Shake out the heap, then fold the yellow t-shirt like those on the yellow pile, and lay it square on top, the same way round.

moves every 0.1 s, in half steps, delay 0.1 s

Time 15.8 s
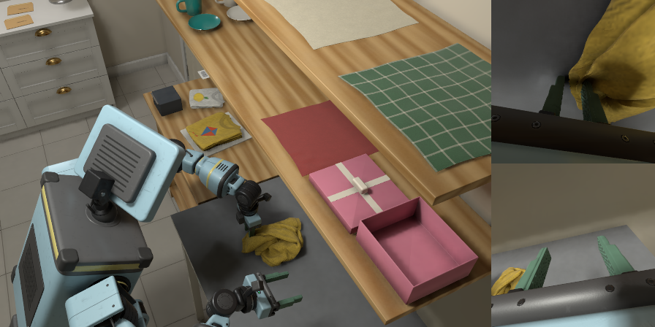C545 R532790423588525540541500409070e458783329 L500858520500600500542500409025e432790555

hold
L498504500500500500491
hold
L500504502
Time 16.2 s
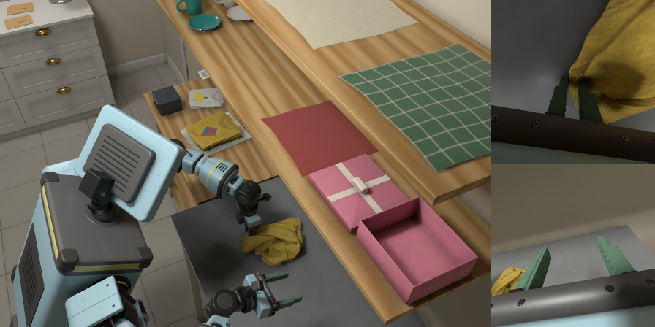C545 R532790423588525540541500409070e458783329 L500858520501600499542499409016e431790555

hold
L498506502502500502492
L498506502502500500492
L500506502500500500495
hold
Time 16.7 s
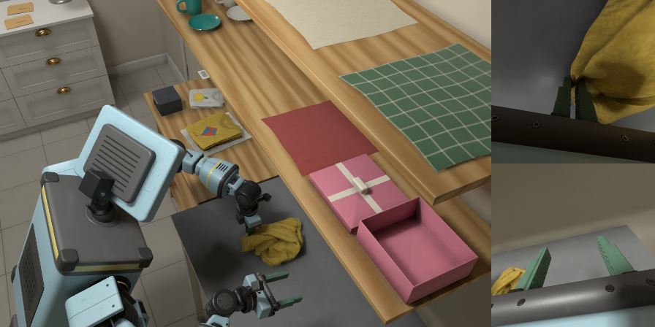C545 R532790423588525540541500409070e458783329 L500858520501600500542500409008e431790555

hold
L500504500
hold
L500506500
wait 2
L494480501504500498500
L486458502505500493500
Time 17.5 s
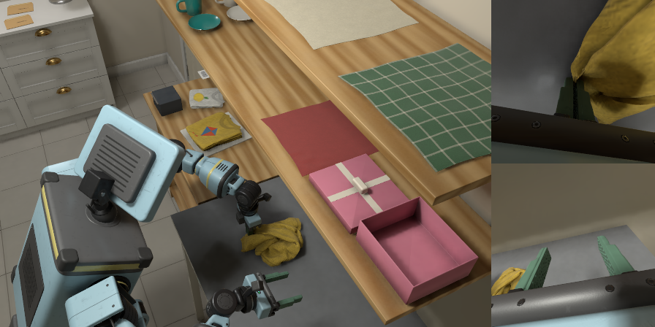C545 R532790423588525540541500409070e458783329 L500858520501600499542499409003e431790555

L484444502505500491500
L486444500503500492500
L486444500503500492500
L486444502505500493500e488462516
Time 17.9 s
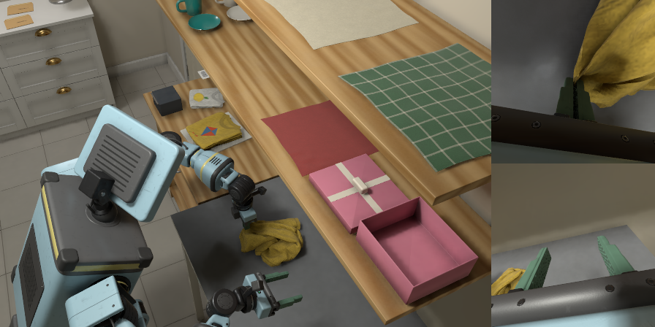C545 R532790423588525540541500409070e458783329 L497848520506600503542500409003e428784560

L486444502505500493500e488460514
L486444502503500492500e486466516
L484444502503500492500e482468518
L486448502503500494500e484468514
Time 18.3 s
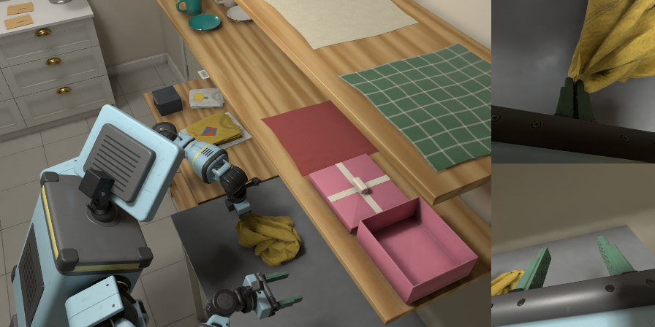C545 R532790423588525540541500409070e458783329 L494836521512599506542500409003e425776564

L492466499
L498490498502500500500
hold
hold
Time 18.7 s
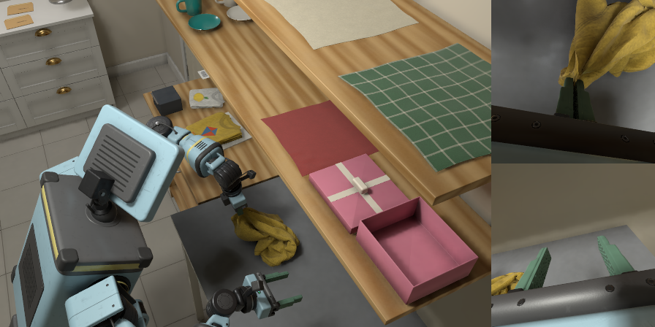C545 R532790423588525540541500409070e458783329 L492829521515599508542501409003e423772565

hold
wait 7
Re500506500
hold
hold
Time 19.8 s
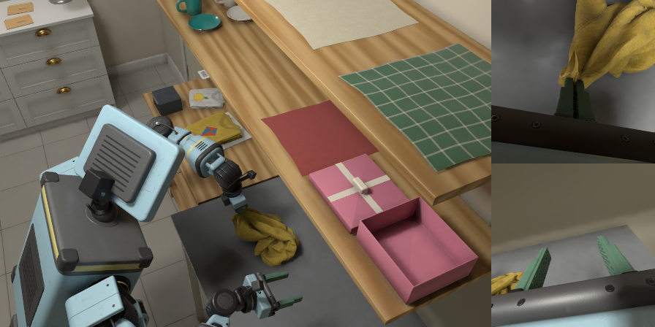C545 R532790423588525540541500409070e458783329 L492829521516598508542501409003e424772565

hold
Re498500500
Re500500500
Re500500500
Re500500500
Re500500500
Re500500500
Re498500500
Re498500498
Re498500498
Re500500500
Re500500500
Re500500500
Re498500498
Re498500498
Re498502498
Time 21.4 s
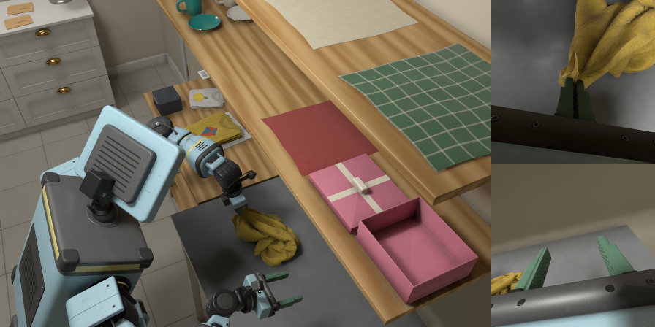C545 R532790423588525540541500409070e458783329 L492829521515598508542501409003e424772565

Re498502498 L498498500500502498500
R497502504500490502500e489502493 L493474495501510492500
R491500509498480502500e480500488 L490444487502516484500
R487500512498474502500e478500487 L488428483504520481500
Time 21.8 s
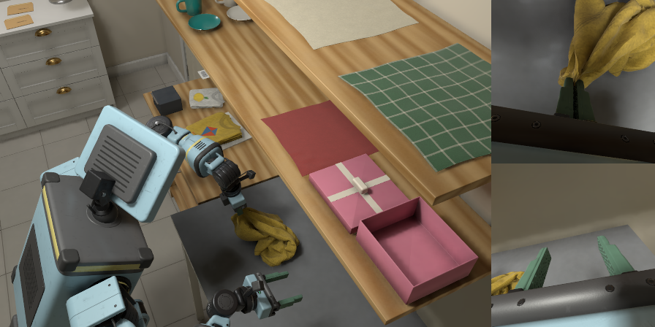C545 R532790424587525542544500410070e457784328 L492827520518598508539500408003e422771566

R488500514498474502500e480500488 L488428481506522481500
R490502513496474502500e483500492 L488428481505524479500
R490502513496472502500 L488428481504524479500
R487502512498472502500 L486428484504522479500
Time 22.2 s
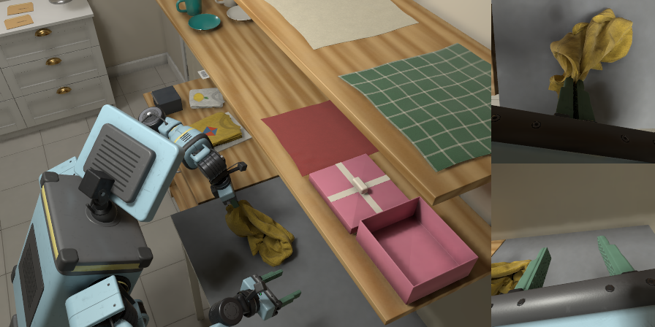C545 R529790426577528557560499420070e453783326 L489811516534594507523499403003e418763569

R485500512498474502500 L486428482504522479500
R485500512498474502500 L488428481504522479500
R487500512498474502500 L488426481504522479500
R483502512498472502500e496490500 L494422481500522480500e473474507
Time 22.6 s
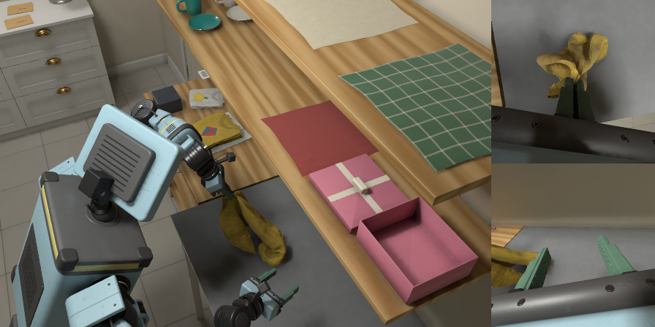C545 R526790429564530571575500433070e451784325 L486795512549587502507499400003e413757572

R479500513496470502500 L500416480496524480500e475476509
R473502513496466502500e500492500 L502412482493524479500e479484509
R475500511498466500500e498476500 L504410481491522479500e481488508
R477502509498462500500 L504412481491522479500
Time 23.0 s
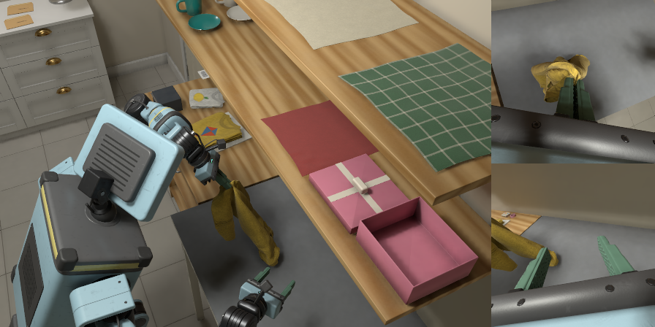C545 R522791432550532580585500447070e451782325 L486777508561579492489498401003e408752573

R476502505496452500500e496456500 L502408480493524479500e486490504
R478500501498442502500e498466500 L502410480493524479500e490498501
R474508499497432504500e496462500 L502418480491524479500e492504497
R471500497497422504500e494448503 L500408480493524477500e491496495
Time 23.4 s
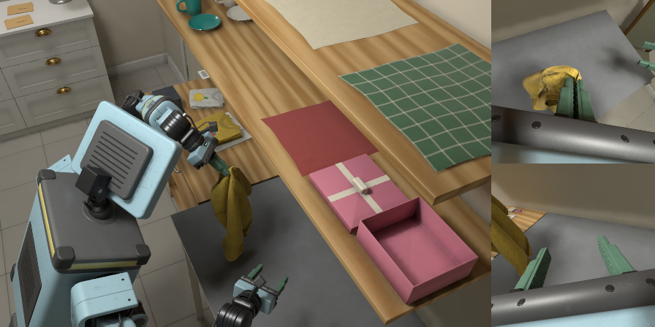C545 R517791435547533582587498451070e451779325 L486758504569568476472495404003e406750575

R471500495495412507500 L500408480493524479500
R471500495495402509500 L499410478491522479500e499496488
R469500496495390509500 L500410480491522479500e501496488
R470500490495382511500 L500408480493524477500e504496483
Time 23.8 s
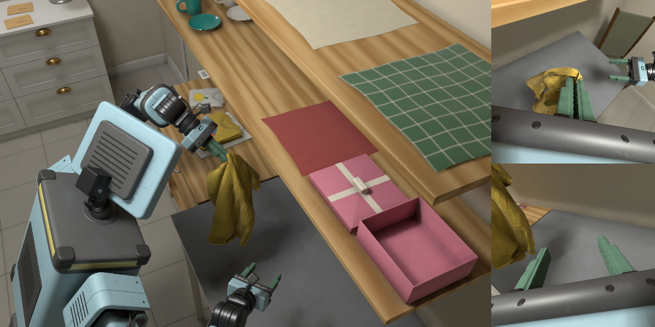C545 R512791437544534583589496455070e450775325 L486739499574555461455496411003e405748574

R470498486495372511500 L500414480493522479500
R479498478496374513500e556136709 L499444488494514487500e502498486
Re573214719 L496478497497506494500e501508490
Le501514492
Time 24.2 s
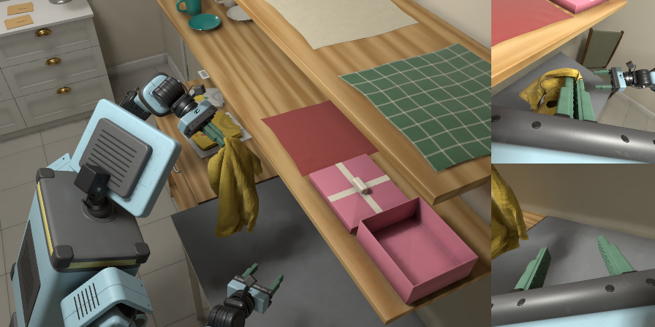C545 R518785430552525582585489449070e444757325 L486721496574542447442500419003e407745572

hold
hold
hold
hold
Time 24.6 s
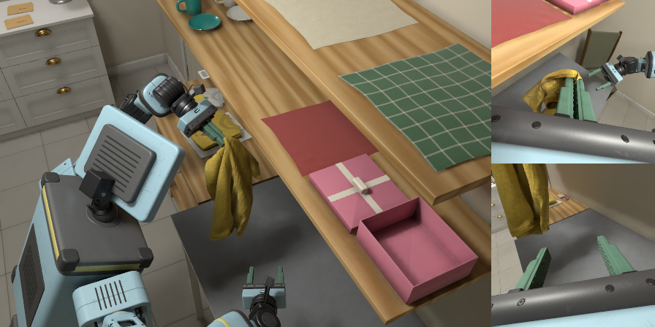C545 R509789436497534594600496505070e454732349 L486721496574542447442500419003e407747571

hold
R501500496502500500500
hold
R500500502
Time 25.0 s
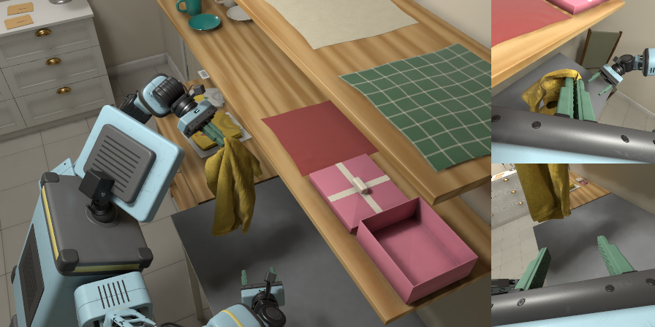C545 R507791436489538592599500511070e456731351 L486721496574542447442500419003e407747571

hold
L500500500
hold
hold
